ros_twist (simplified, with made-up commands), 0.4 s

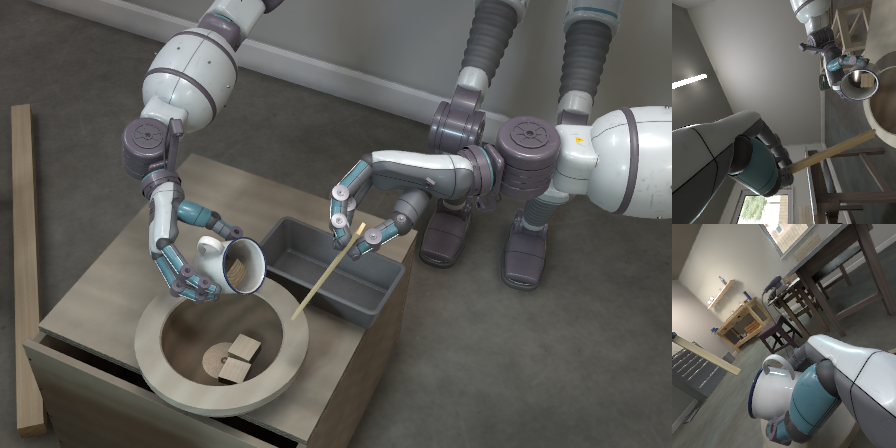R 693 -369 512, 10 93 -35, 99 -13 -6, 74, tips 22 10 153, 30 106 155, 6 104 155. L 777 -152 736, 90 -30 -33, 20 93 -30, 0, tips 22 -47 153, 30 -68 154, 6 -66 154. Camera 1464 14 1483, -68 -18 -71, -31 95 5

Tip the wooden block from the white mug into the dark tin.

right_twist: {linear: {x: -0.043, y: 0.019, z: 0.015}, angular: {x: -0.11, y: 0.01, z: 0.03}}
right_gripper: {position: 0.060}
right_thumb: {thumb_x: 0.000, thumb_y: 0.000, thumb_z: 0.000}
right_index: {index_x: 0.000, index_y: 0.000, index_z: 0.000}
right_middle: {middle_x: 0.000, middle_y: 0.000, middle_z: 0.000}
left_twist: {linear: {x: 0.074, y: 0.207, z: -0.061}, angular: {x: -0.38, y: 0.06, z: 0.08}}
left_gripper: {position: 0.000}
left_thumb: {thumb_x: 0.000, thumb_y: 0.000, thumb_z: 0.000}
left_index: {index_x: 0.000, index_y: 0.000, index_z: 0.000}
left_middle: {middle_x: 0.000, middle_y: 0.000, middle_z: 0.000}
